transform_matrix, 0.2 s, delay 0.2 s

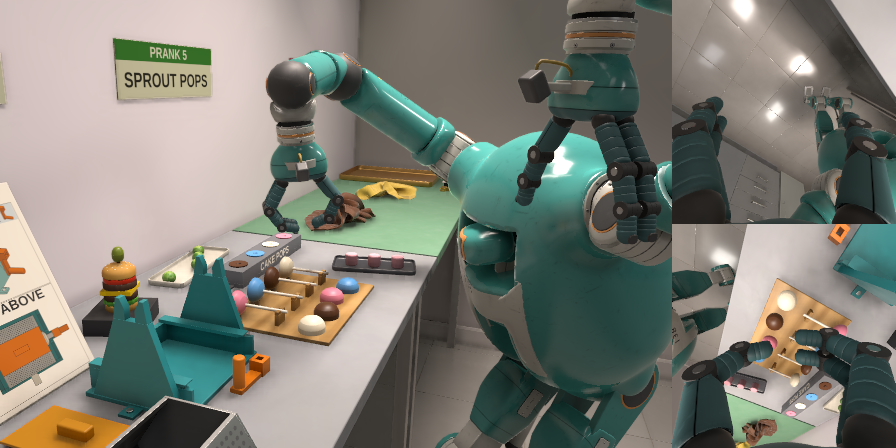R 493 -24 1041, -13 -5 -99, 98 -17 -12, 21, tips 0 -20 129, 12 19 131, -12 19 131. L 345 398 1166, 0 0 -100, 0 -100 0, 126, tips 0 75 145, 12 -74 147, -12 -74 147. Base. Camera 758 812 1283, -35 -90 -26, -94 35 3
right matrix: 0.161 0.979 -0.129 0.493 0.985 -0.168 -0.049 -0.024 -0.069 -0.119 -0.990 1.041; gripper: 0.021; thumb: 0.000 -0.020 0.129; index: 0.012 0.019 0.131; middle: -0.012 0.019 0.131
left matrix: 1.000 0.000 0.000 0.345 0.000 -1.000 0.000 0.398 0.000 0.000 -1.000 1.166; gripper: 0.126; thumb: 0.000 0.075 0.145; index: 0.012 -0.074 0.147; middle: -0.012 -0.074 0.147
base: 0.000 0.000 0.000

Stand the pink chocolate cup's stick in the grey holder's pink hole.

right matrix: 0.460 0.874 -0.155 0.503 0.882 -0.470 -0.033 -0.034 -0.102 -0.121 -0.987 1.025; gripper: 0.022; thumb: 0.000 -0.020 0.130
